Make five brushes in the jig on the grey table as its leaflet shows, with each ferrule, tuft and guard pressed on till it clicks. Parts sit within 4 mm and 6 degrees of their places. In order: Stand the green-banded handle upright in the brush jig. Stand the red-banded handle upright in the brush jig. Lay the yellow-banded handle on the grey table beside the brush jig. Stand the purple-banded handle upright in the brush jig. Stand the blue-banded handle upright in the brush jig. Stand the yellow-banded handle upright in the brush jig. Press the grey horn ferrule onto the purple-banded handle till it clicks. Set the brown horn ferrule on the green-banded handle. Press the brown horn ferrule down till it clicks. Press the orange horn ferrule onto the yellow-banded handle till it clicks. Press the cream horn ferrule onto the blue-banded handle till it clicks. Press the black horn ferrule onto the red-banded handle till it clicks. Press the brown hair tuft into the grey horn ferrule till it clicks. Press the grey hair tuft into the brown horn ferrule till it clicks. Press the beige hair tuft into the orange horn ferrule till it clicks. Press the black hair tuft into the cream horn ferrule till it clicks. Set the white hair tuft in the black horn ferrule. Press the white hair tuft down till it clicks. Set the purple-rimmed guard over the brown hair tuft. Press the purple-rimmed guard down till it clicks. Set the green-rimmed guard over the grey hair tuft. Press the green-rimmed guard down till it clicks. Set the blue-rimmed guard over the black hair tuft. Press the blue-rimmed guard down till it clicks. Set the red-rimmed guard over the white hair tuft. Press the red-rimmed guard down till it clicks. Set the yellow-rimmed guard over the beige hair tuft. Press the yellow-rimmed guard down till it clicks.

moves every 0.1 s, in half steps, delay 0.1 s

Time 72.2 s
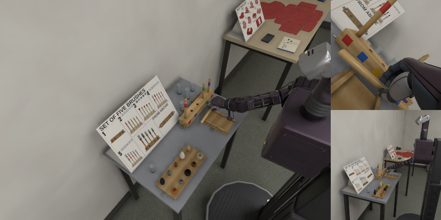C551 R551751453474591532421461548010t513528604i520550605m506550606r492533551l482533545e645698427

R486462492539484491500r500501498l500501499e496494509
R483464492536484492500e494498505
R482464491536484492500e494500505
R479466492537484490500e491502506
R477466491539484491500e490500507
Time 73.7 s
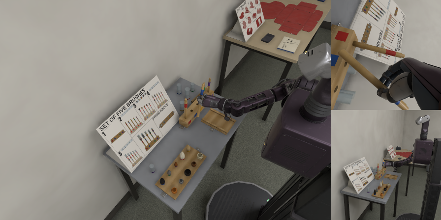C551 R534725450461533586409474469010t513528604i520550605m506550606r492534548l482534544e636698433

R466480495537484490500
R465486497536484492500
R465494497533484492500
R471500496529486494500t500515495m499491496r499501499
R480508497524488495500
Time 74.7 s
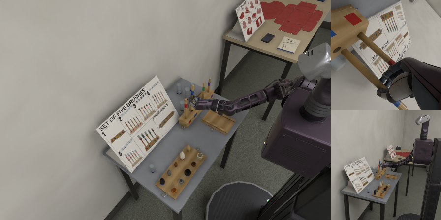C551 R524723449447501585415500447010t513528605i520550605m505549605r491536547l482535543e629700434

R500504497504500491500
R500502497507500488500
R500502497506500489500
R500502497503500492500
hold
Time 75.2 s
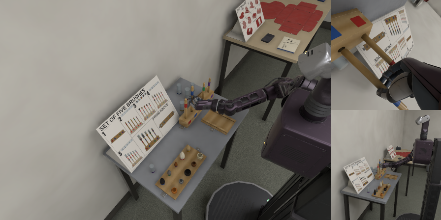C551 R524724448447502585416509447010t513528605i520550605m505549605r491536547l482535543e629698435

hold
hold
R501504498
R501508498t499515495i499495499
R500508497502500501500
hold
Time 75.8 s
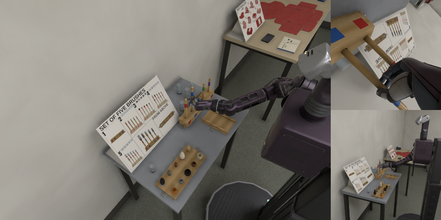C551 R524725448447503585416509447010t513528605i520550605m505549605r491536547l482535543e629699435

hold
hold
R500514497
R500528497e495506494
R501538498e493510490
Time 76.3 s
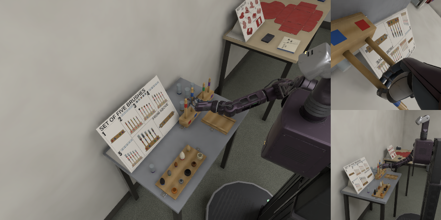C551 R524728448447502585416509447010t513528605i520550605m504549605r491536547l482535543e628700434

R500538500e494512488
R500536497500500497500e495514486
R500526497t499511497i499496499m500493497
R498514499500500500500t500504499i500498499m500498499
Rt500499500i500501500m500501500
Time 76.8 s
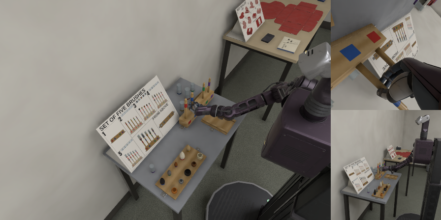C551 R524735448447502585416510447010t513527605i520551605m505549605r491536547l482535543e627703431

Rt500497500i500503500m500503500
R501498498t500495500i500505500m500505500
R506492489t500494500i500506500m500507500r500500503l500500502
R510480483t500497500i500504500r500499503l500499503
R509456482r500498506l501498505
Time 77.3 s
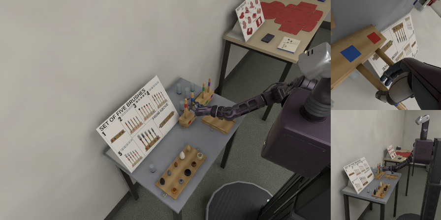C551 R525735447447502585416509447022t513522605i520556605m505555605r491535548l482535543e627703431

R507432488m501501500r500500504l500499503
R503408492r500500503
R501396496r500500503l500500501
R500390497r500500502l501500501e501446546
R498390499
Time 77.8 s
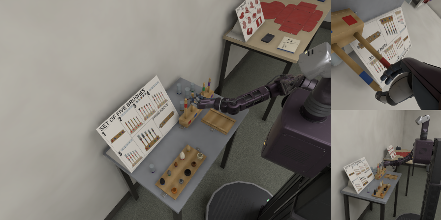C551 R526712445447502585416509447023t513522605i520557605m506557605r491534554l482533548e631693439

R498396499r500500501l500500501
R498408499500500500500l500500501
R498428496l500500501
R500450497l501500501
R498466499
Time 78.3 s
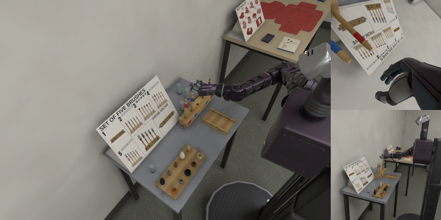C551 R526691445447503585416510447023t513522605i520557605m506557605r491534555l482533549e629683446

R498474499
hold
hold
hold
R503500510494504501500
R509500522489508502500
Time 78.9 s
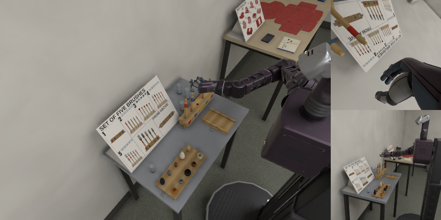C551 R526688445447503585416509447023t513522605i520557605m506557605r491534555l482533549e629682447

R516502539480514503500
R520506550475518504500
R522508558469522505500
R524510562466524505500
R524512565465524507500
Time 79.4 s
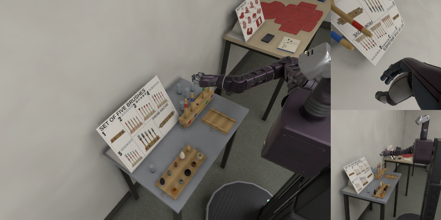C551 R531690457459519589409497459023t513522605i520557605m506557605r491534555l482533549e633677448

R525514563465524507500
R525518563464524505500
R524522562465524504500e512474507
R522526561466524505500
R520530560466524505500
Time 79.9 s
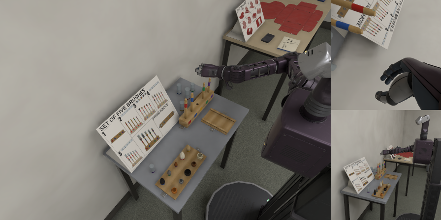C551 R537695472474543587403484480023t513522605i520557605m506557605r491534555l482533549e636673449

R520534557466524505500
R521538555466522505500
R519542551466522505500
R517548548466524505500
R513552542466524505500
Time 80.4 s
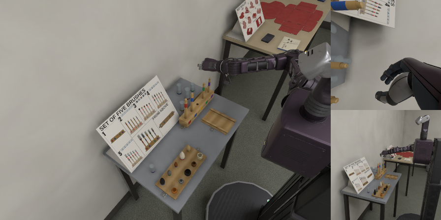C551 R543706488490568572403477508023t513522605i520557605m506557605r491534555l482533549e636672449

R513558540466524505500
R512560534466522505500
R511564528464524505500
R508564526466524505500
R508568523466524505500
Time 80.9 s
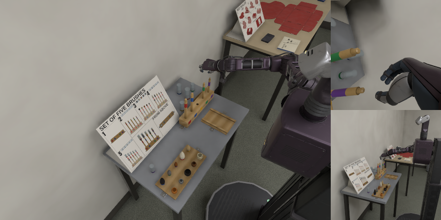C551 R547722496499587549408479534023t513522605i520557605m506557605r491534555l482533549e632677449

R506568519466522505500
R505568516466524505500
R503570512466524505500
R503570510466522505500
R502566507469520505500
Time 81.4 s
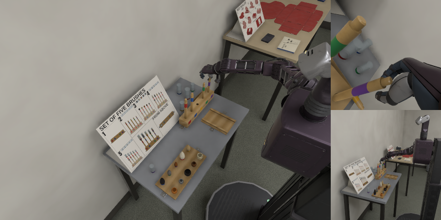C551 R548738500502597524417488555023t513522605i520557605m506557605r491534555l482533549e625683447

R501556506474518505500
R500542503480514503500
R500528500486510502500
R501518498492506501500
R501514498494504501500
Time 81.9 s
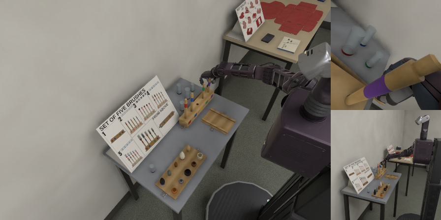C551 R548752501500600502426499568023t513522605i520557605m506557605r491534555l482533549e616687446

hold
hold
hold
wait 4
R502498497
hold
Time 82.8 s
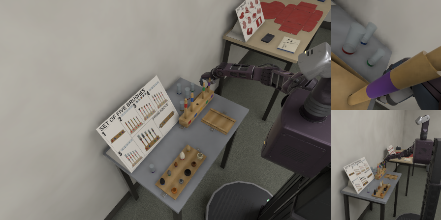C551 R549754501500600500427500569023t513522605i520557605m506557605r491534555l482533549e615688445

hold
hold
R498516499
R498534499
R498538496
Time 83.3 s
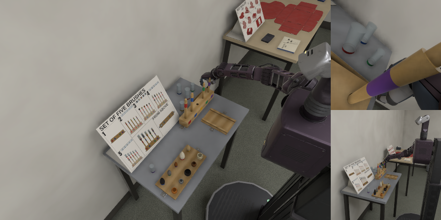C551 R549755501500600500427500569023t513522605i520557605m506557605r491534555l482533549e614688445

R500530497
R500516497
hold
hold
Rt500506500i500495500m500495500
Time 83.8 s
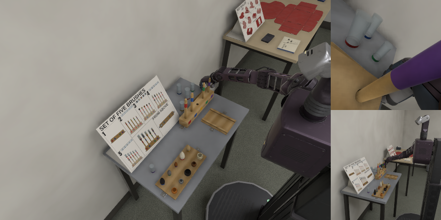C551 R549761501500600500427500569023t513522605i520557605m506557605r491534555l482533549e610691443

R501500498
Rt500506500i500494500m500495500
Rt500506500i500494500m500494500
Rt500506500i500494500m500494500
Rt500502499i500498499m500499499
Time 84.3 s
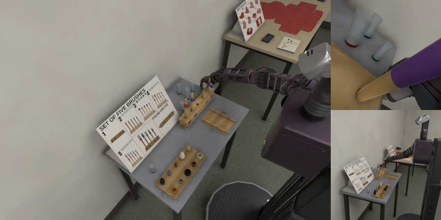C551 R549761501500600500427500569011t513527606i520550606m506551606r491534555l482533549e610691443

Rt500508497i499497498m499498498
Rt501513495i499495498m499496497r500500498l500500498
R500498497t502517494i499493498m499493497
R500492497t502515495r500500497
R500482497i498492497l501500498
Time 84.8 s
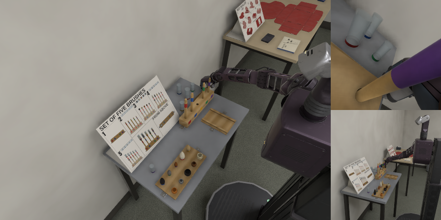C551 R549761501500600500427500569009t513529604i520550606m505551605r491534554l482533548e610691443

R501466498r500500498
R500448497r500500498l501501498
R500428497e535466521
R500412497r500500498l500500498
R498404499
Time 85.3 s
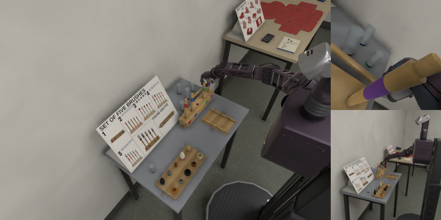C551 R549750501500600500428500569008t513529604i519550605m505550605r492534551l483534545e616687446

R496404499t501514495r500500498l500500498
R493410502
R492418504
R493440502r500501498l500501499
R497458500
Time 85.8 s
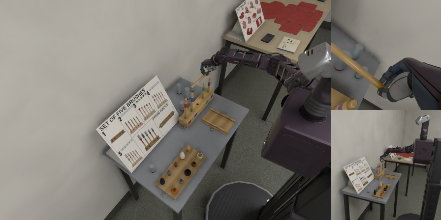C551 R547727502500600500428500569008t513529604i519550605m505550605r492534549l482534543e621677451

R498478499
hold
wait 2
R500498497
R498496496503498500500
R498490493508496499500
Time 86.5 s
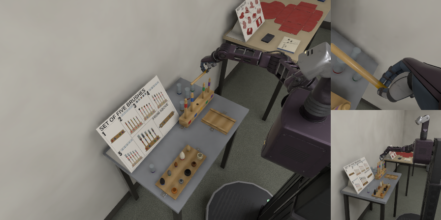C551 R547724502500600500427500569008t513529604i519550605m505550605r492535547l482535543e621676451

R497484488516490499500
R493480480522486497500
R489480472528482496500
R485480466532478497500
R485482464534476498500
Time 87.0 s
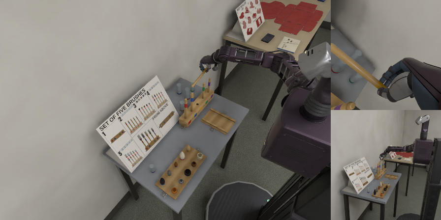C551 R545720498501598520419489558008t513529604i519550605m505550605r492535547l482535543e626675451

R484484461535476496500
R484488461535478496500
R485488459535476496500
R487488460535476496500
R487490460535476496500
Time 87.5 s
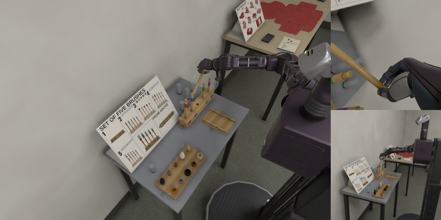C551 R541716490497587549409477534008t513529604i519550605m505550605r492535547l482535543e630676450

R487492460535478496500
R487492460535478496500
R488492459535476496500
R490492460535476496500
R490492460535476496500
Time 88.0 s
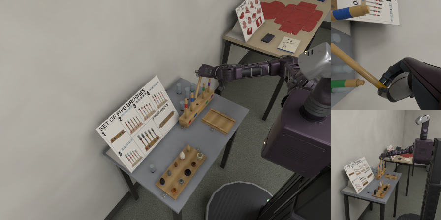C551 R538713481487568572404474508008t513529604i519550605m505550605r492535547l482535543e632678448

R490494460535476496500
R490496460535476496500e508504496
R491496461535478496500
R493496460535478496500
R493498460535478496500
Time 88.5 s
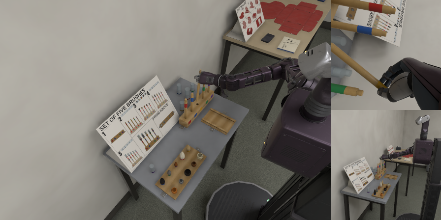C551 R535712472473545585404479481008t513529604i519550605m505550605r492535547l482535543e634681446

R493500460535476496500
R493504460535476496500
R496508462535476496500
R496514465535478496500
R497520473531480495500
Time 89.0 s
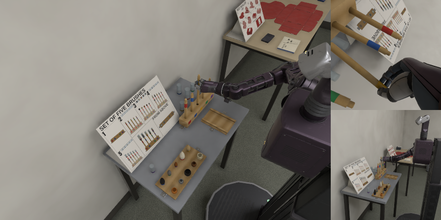C551 R533712463457519588410492457008t513529604i519550605m505550605r492535547l482535543e636684444

R499524482527482497500
R499522492521486498500t500514495r500501499
R499516494514490498500
R500508497508494499500
R500504497
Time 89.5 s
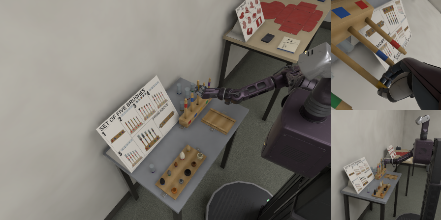C551 R533717460447505585415501447008t512530604i519550605m505550605r492536547l482535543e637687441

hold
hold
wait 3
R497498500
hold
hold
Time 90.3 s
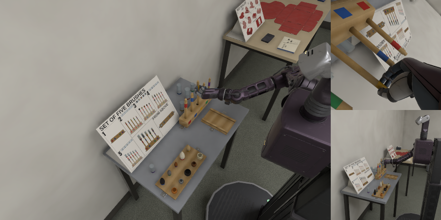C551 R533717460447505585415501447008t512530604i519550605m505550605r492536547l482535543e637687441

hold
R501504496502500504500
R504506495501500508500
R504506495
hold
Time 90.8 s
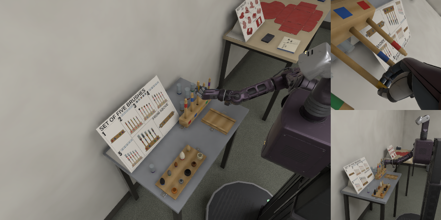C551 R533717460447503585415499447008t512530604i519550605m505550605r492536547l482535543e638688440

hold
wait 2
R500498497502500501500
R500498497500500503500
R500506497500500503500
R498512499
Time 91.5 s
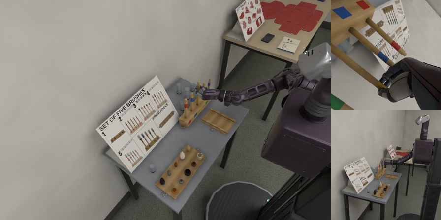C551 R534718460447502585415498447008t512530604i519550605m505550605r492536547l482535543e638689440

hold
hold
hold
R501514498
R500528497
R500538497
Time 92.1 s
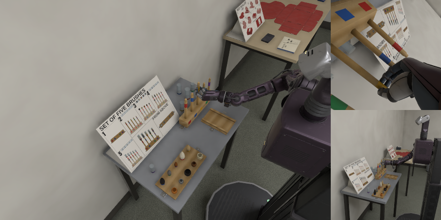C551 R534721460447502585415497447008t512530604i519550605m505550605r492536547l482535543e637691438

R498538499
R500534497
R500526497t501510497i500494498m500495498
R500514497t500503499i500498499m500498499
R498506499t500499500i500501500m500501500
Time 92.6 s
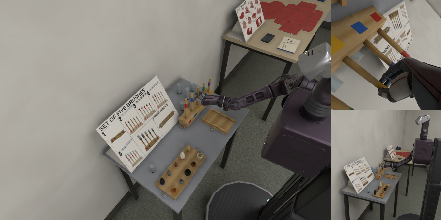C551 R534729460447502585415498447008t512529604i520550605m505550605r492536547l482535543e635695436

Rt500497500i499504500m500503500
R500500497t500500499i499501500m500501500
R508498486t500498500i500502500m500502500
R515498469498500499500t500493500i500506500m500506500r500499502l500499502
R513500452492498494500r500498505l500499504
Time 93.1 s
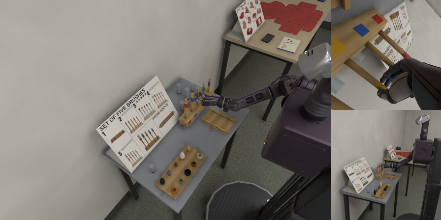C551 R534729458447502585415497447013t512527604i519552605m505553605r492536547l482535543e637695435

R504500438485496486500t501494500i501505500r500499504e510492503
R491502421478494479500e498492506
R482504407473492475500r500500502l501499503e486496509
R475508397470490473500e471504509
R472508397470490473500e458508509
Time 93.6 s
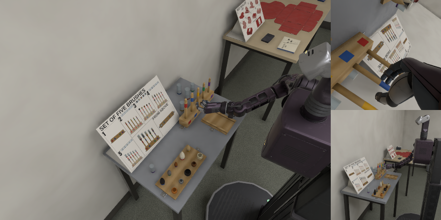C551 R534731442445520581417500444026t513520604i520558605m505558605r492534551l482533547e637694436

R471508399470490473500r500500502l500500502e448512506
R469508400469490475500e440516503
R467510401467490473500r500500502
R467510401469490472500r500500502
R465510399469492472500
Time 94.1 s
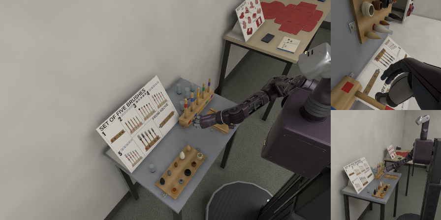C551 R526734414448555565423503436026t513520604i520558605m505558605r492534554l482533550e620699436

R465512399470492473500
R465512402470490473500
R465512402470490473500
R464514401467490473500
R463516403467492473500
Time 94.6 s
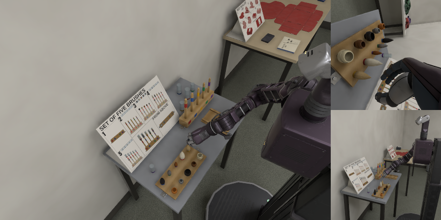C551 R519738392458578547428503430026t513520604i520558605m505558605r492534556l482533550e604704431

R463516405467492473500e421504462
R463516405470492473500
R463518405470490473500
R463522405469490475500
R466524415472492477500
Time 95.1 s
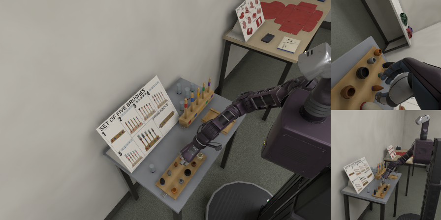C551 R509743364479596518435500424026t513520604i520558605m505558605r492534556l482533550e581706417

R470526426475494479500
R478526449482494484500
R485524469487496490500
R495516486494498495500
hold
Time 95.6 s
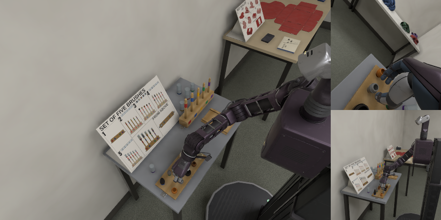C551 R504750350492600500439496421026t513520604i520558605m505558605r492534556l482533550e573706409

hold
hold
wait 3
R501502498
hold
hold
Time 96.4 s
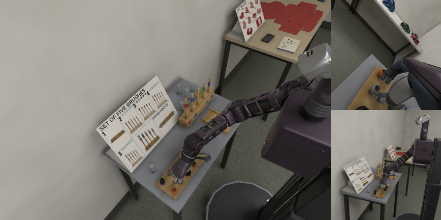C551 R504750350493600500439496421026t513520604i520558605m505558605r492534556l482533550e573706409

hold
R500512497
R498524496
R498526496
R498520499
R500512500
